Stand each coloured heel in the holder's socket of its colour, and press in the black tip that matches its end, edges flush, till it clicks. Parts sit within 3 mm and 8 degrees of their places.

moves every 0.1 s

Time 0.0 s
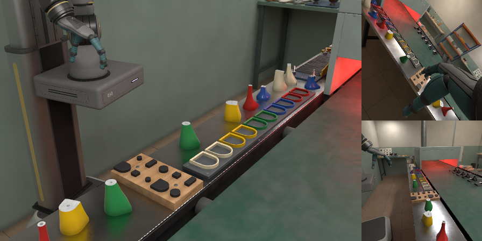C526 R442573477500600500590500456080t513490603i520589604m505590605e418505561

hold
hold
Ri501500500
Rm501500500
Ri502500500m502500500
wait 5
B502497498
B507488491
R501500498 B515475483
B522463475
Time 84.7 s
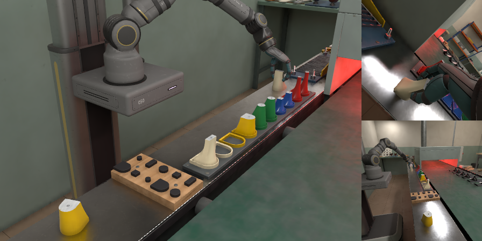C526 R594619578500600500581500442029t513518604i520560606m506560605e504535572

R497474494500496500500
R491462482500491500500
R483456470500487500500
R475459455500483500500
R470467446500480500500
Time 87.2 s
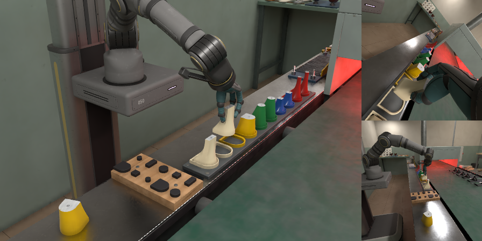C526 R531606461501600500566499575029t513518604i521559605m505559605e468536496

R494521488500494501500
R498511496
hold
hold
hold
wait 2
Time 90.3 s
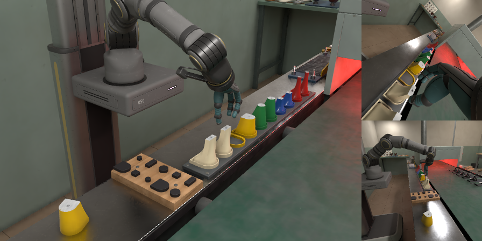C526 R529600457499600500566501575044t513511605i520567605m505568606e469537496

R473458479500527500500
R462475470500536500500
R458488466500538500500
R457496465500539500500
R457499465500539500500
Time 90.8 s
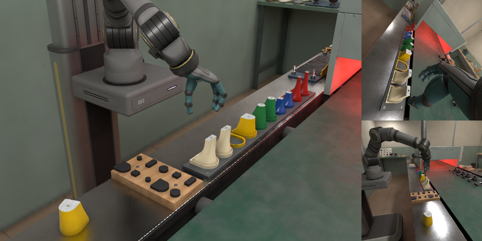C526 R512591443499600501596501529050t513508605i520571605m505571606e457527501

R456500466499539500500
R457500466499538500500
R457500466499538500500
R457500465500538500500
R457500466500539500500
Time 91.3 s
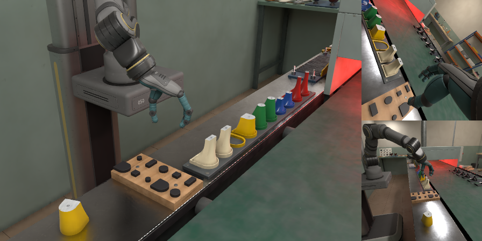C526 R492591428500600501595500469050t513508605i520571605m505571606e451522506

R457500466499539500500
R457501466499539500500
R457502465499538500500
R457503465500538501500
R458505466500538501500
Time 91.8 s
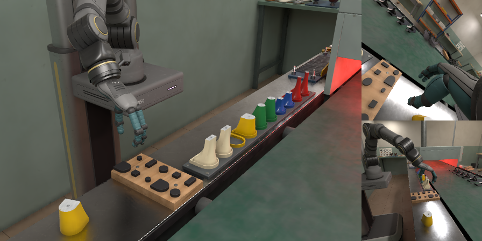C526 R473592412500600501560500420050t513508605i520571605m505571606e450522506

R458508466499539501500
R459510466499539500500
R459515466499539500500
R460520467500538500500
R464528470500536501500
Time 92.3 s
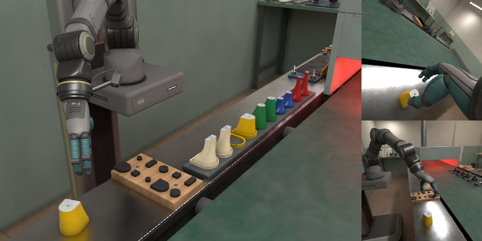C526 R455597398501600500509500400050t513508605i520571605m505571606e456530499

R470534475500532501500
R481535483499525501500
R490531490499518501500
R497520496500510501500
R499510499500504501500
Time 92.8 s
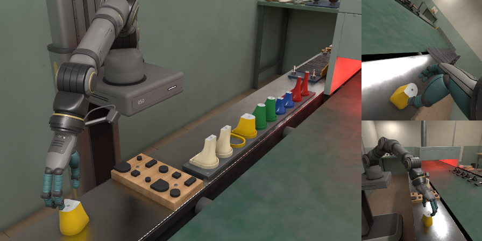C526 R447611390501600500472500404050t513508605i520571605m505571606e462543491

hold
hold
hold
R501507500
R500514500
R500519501
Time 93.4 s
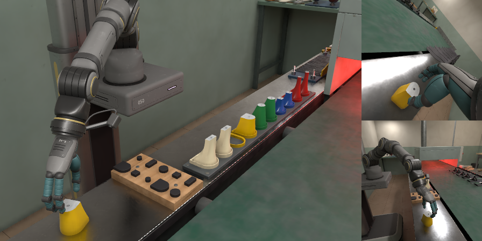C526 R447614390500600500472500404050t513508605i520571605m505571606e462544491

R500518501t500503500i500497500m500497500
R500514501t500505500i500495500m500495500
R500509500m500495500
R500505500t500505500i500495500m500495500
Rt500504500i500495500m500494500
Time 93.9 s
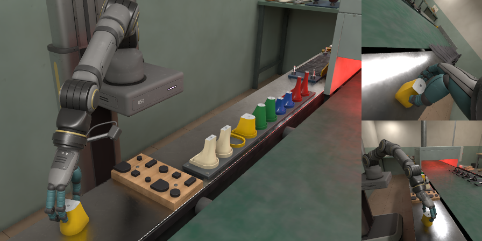C526 R446619391500600500472500404042t513512605i520566605m505566606e462546490

R501501500t500504500i500495500m500494500
Rt500504500i500494500m500494500
Rt500500499i499499500m500499500
Rt500506499i499498500m500497499
Rt501512498i499496499m500495498
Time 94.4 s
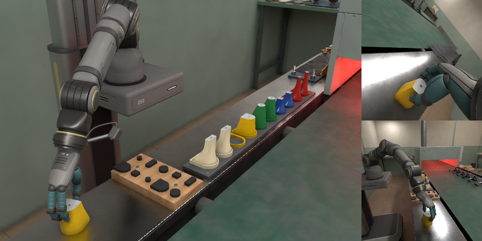C526 R447620391500600500472500404035t513514604i520562606m505561606e462547490

R500498500t501515497i499494498m500493497
R501487500500499500500
R502473502500497500500t501515498i499493499m500492498
R509457508500494500500
R517449515500491500500
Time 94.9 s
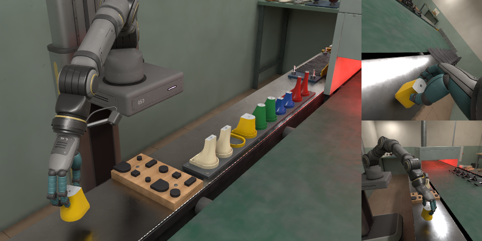C526 R447612391500600500475500403033t513515605i520561605m505561605e462542492

R530448525500487500500
R539454533501485500500
R548463540501483500500
R551472544501483500500
R554480546500482500500
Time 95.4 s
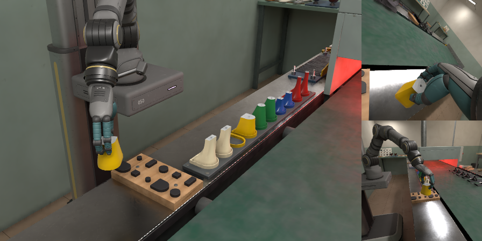C526 R465593406500600500498500400033t513515605i520561605m505561606e465522507

R555486547500482500500
R556491547501482500500
R557494548501482500500
R557497548501482500500
R557498548501482500500t500515497i500493499m500493498
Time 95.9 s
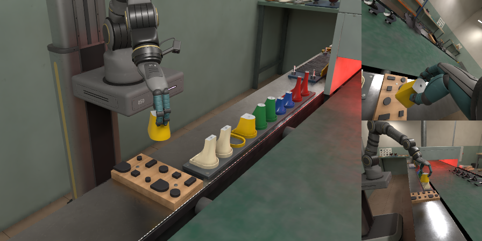C526 R492588430500600499528499404033t513515605i520561605m505561606e465512524

R556499547501482500500
R556500547501482500500
R556500547501482500500
R556500547500481499500
R556500547500482499500
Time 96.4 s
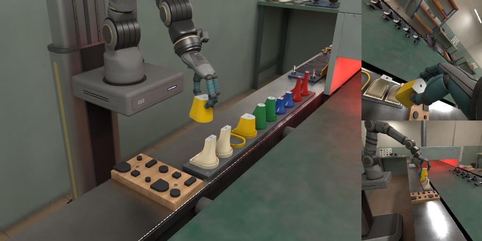C526 R517588452500600499554500416033t513515605i521561606m505561606e465508533

R555502547500482500500
R552514544501483500500
R546528538501484500500
R533543527501486500500
R520549517500489499500
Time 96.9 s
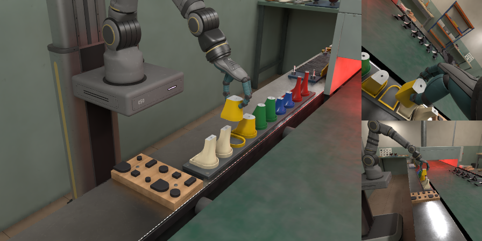C526 R537599470499600500573500432033t513515605i521561606m505561606e470509533

R509546508500492499500
R504535503500495499500
R501520501500497500500
R500508500
hold
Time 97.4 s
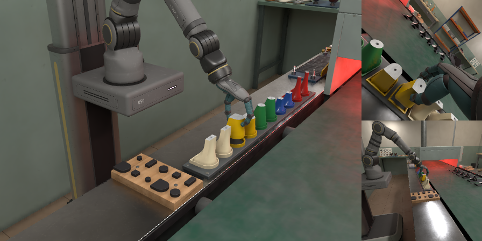C526 R539611471500600500578500437033t513515605i521561606m505561606e473513526

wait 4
R500500499
hold
hold
R499506499501500500500
R499511499502500500500
R499513499
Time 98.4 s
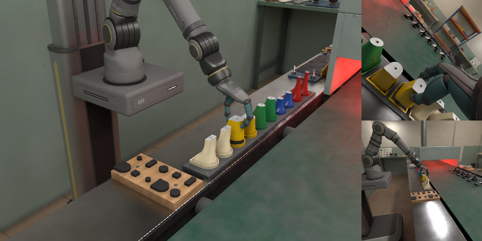C526 R539613471500600501578500437033t513515605i521561606m505561606e473514524

R500511499
R500509499
R500508500
R500505500t502515497i499493498
hold
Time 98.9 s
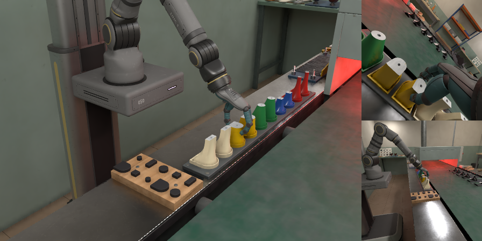C526 R539617471500600501578501437033t513515605i521560606m505561606e474516521

hold
Rt501507499i499497500m500496499
Rt499500500i500500501m500499500
Rt500499500i500501500m500501500
Rt500499500i500501500m500502500
Rt500498500i500502500m500502500
R500498500t500497500i500503500m500503500
R500488500t500493500i500508500m500507500
R499476499t500505500i499495500m500496500
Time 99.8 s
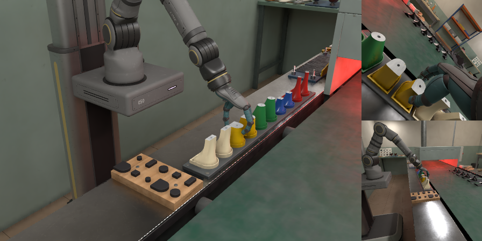C526 R539615471500600501578501437045t513509605i521567606m505567606e474515522

R497463495t500508499i499494499m500494499
R493456489t500512499
R485458476t500505500i500495500m500494500
R477467464t500503500m500496500
R470481454t500499500i500501500m500499500
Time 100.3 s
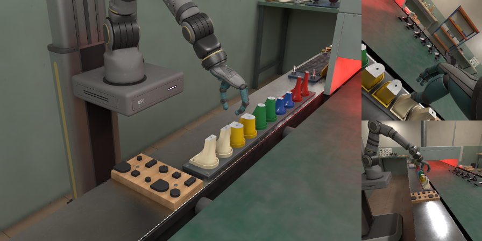C526 R534599464500600501578501437026t513519604i520558606m505557605e467511527

R467492450t500505499i500498499m500498499
R466498448499500500500t500501500i500499500m500499500
R466501448t500502500i500498500
R465505448t500506499i500496499m500496499
R466509449t500501500i500499500m500501500
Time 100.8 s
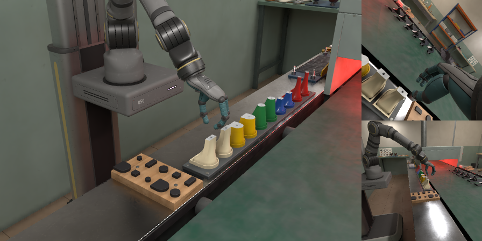C526 R519598440500600501578501437020t513523604i520556605m505555605e462516515

R468518451i500501500m500501500
R471527456
R477536465
R484540476499500500500
R491536487
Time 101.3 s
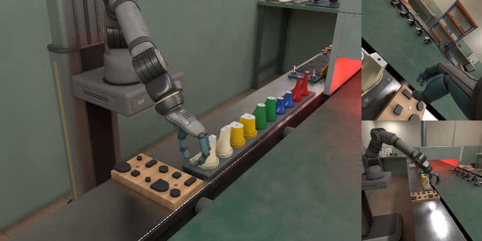C526 R507612421500600501578501437021t513523604i520557605m505556605e458528500

R496529494
R499517498
hold
hold
hold
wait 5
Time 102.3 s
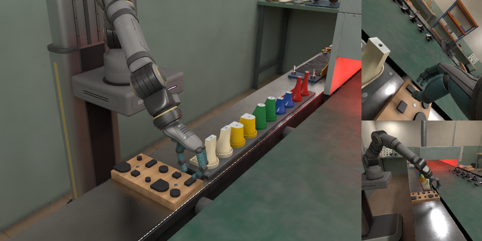C526 R506618421500600500578500437021t513523604i520557605m505556605e457532497

R501504500
R501509500
R501513500
R500514500t500502500i500498500m500498500
R500510500t500504500i500496500m500496500
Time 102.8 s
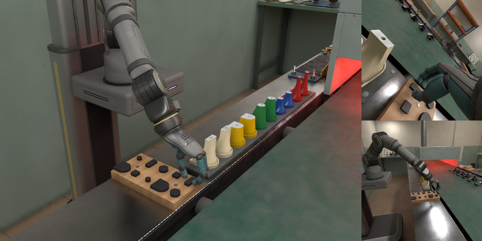C526 R506623421500600500578500437019t513524604i520556605m505555605e457534496

R500506500m500496500
Rt500503500i500496500m500496500
R500501500500499500500t500503500i500496500m500496500
R500501500t500503500i500496500m500496500
Rt500498500i500496500
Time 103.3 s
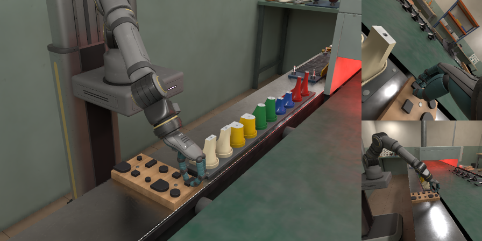C526 R506624421500600500578500438010t513527604i520550605m505550605e457535495

Rt500502499i500499499m500499499
Rt501509497i499497498m500497498
Rt501516495i499495498m500495497
R501499500t501516495i499494498m499494497
R501490500
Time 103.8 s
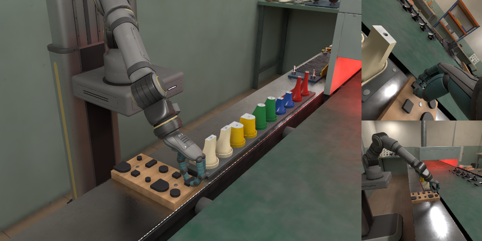C526 R506624421500600500578500438008t513529604i520550605m505550605e457535495

R501479500m499493497
R501465502
R502457505
R506452511
R511453519
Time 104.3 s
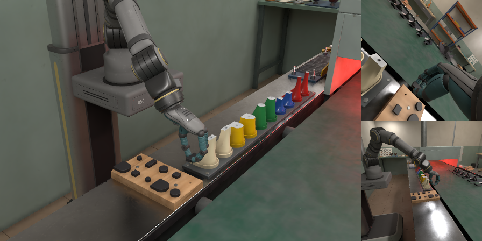C526 R507609422500600500578500438008t513529604i520550605m505549605e458527501

R518464531499500500500
R522478540
R524492543
R523500540
R518507530500500500500
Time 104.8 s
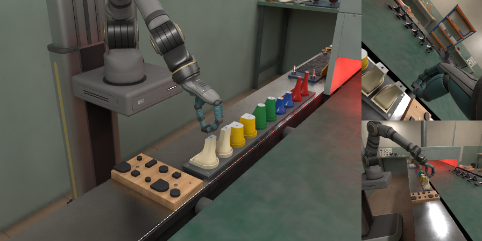C526 R517600440500600499578499438008t513529604i520550605m505549605e460516514

R512510521
R506509510
R502504504
hold
hold
hold
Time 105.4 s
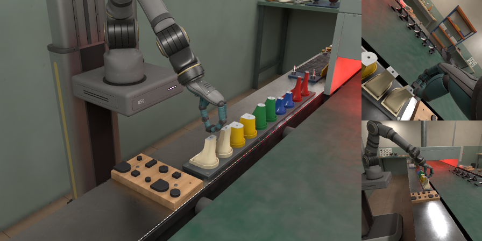C526 R519602444500600499578499438008t513529604i520550605m505549605e461515516

R500503500500499499500
R500507500500498499500
R500509500
R499508500
R500508500
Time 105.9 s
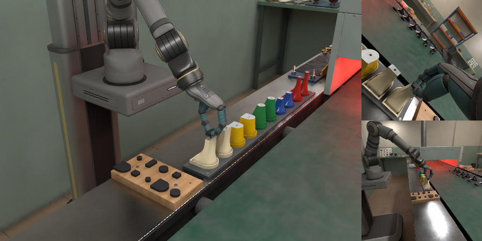C526 R519605444501600499579498439008t513529604i520550605m505549605e460516514

R500508500
R500509500
R500509500500500500500
hold
hold
R500506500
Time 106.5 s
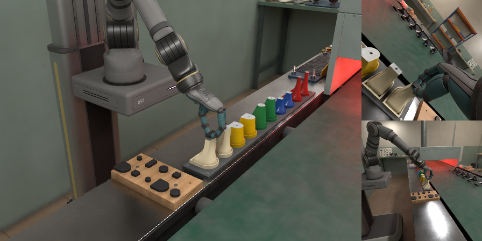C526 R519607444501600498579498439008t513529604i520550605m505549604e460517513

hold
hold
R500503500t500507498i499497499m500497499
R499500500t500501500i500499500m500500501
Rt500499500i500501500m500501500
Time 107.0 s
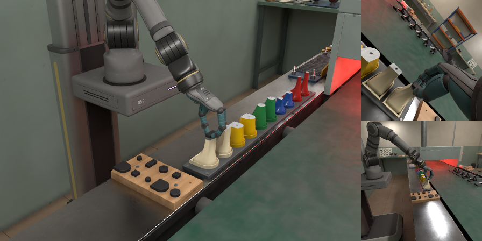C526 R519607444501600498579498439009t513528604i520550605m505550605e460517513

R499500500t500499500i500502500m500501500
Rt500498500i500502500m500502500
R500498500t500498500i500502500m500502500
R500488499500498500500
R498476498500496500500t500498500i500502500m500503500
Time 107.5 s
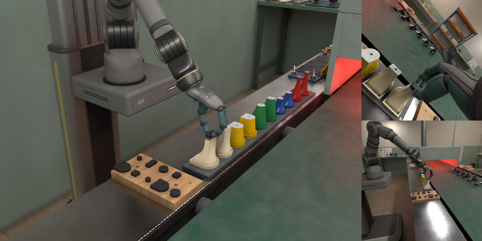C526 R519605444501600498580498440015t513525604i520553605m505553605e460516514

R490468495500490500500t500492500i500508500m500508500
R480468492500484501500m500508500e488496505
R469478488501480501500
R462489486501478500500
R459500484501477500500i500501500
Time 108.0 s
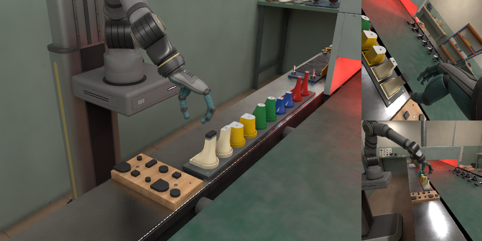C526 R509594441501600499592499460030t512518604i520561605m505561605e454516514

R459508484501477500500
R462521485501477501500
R466533486501477501500
R474544490501479501500
R483548493500481500500
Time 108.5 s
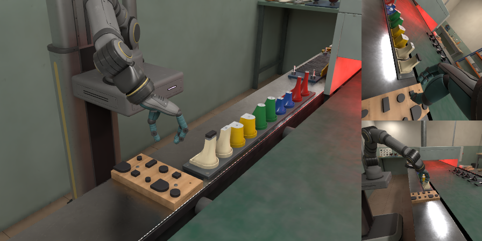C526 R492607434500600501600500498031t512518604i520561605m505561605e446527501

R492543497500485500500
R497533499500489500500
R500519500
R500508500
hold
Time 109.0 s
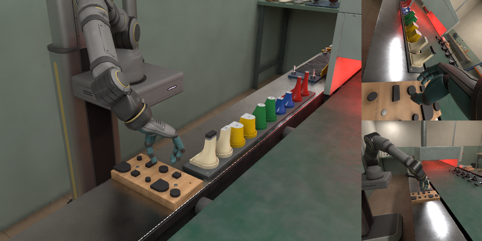C526 R491618433500600501599500511031t512518604i520561605m505561605e445537494

R500500500
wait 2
R501504500
R501509500
R500513500
R500513500t500502500i500498500m501498500
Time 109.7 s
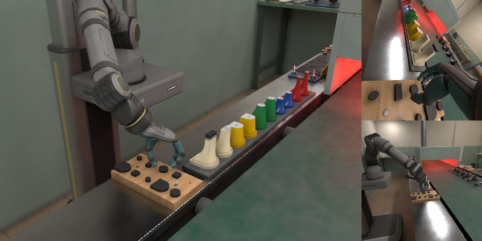C526 R491622433500600501599500510031t512518604i520561605m505561605e445538494

R500510500t500504500i500496500m501496500
hold
R500503500t500504500i500496500m500496500
Rt500503500i500496500m500496500
Rt500503500i500496500m500496500
